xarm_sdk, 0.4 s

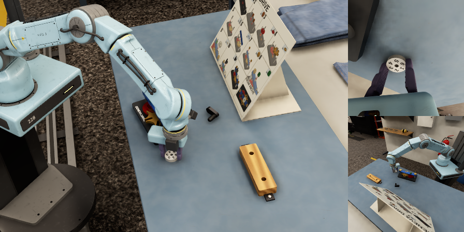R 721 27 14, -1 0 -100, 96 27 0, 38. Camera 1344 -786 1064, -46 60 -66, 83 56 -7
arm.set_servo_cartesian([721.2, 26.6, 14.5, -179.8, -0.3, 105.5])
arm.set_gripper_position(444)

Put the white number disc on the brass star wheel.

arm.set_servo_cartesian([714.0, 33.4, 64.2, -179.8, -0.3, 110.9])
arm.set_gripper_position(0)
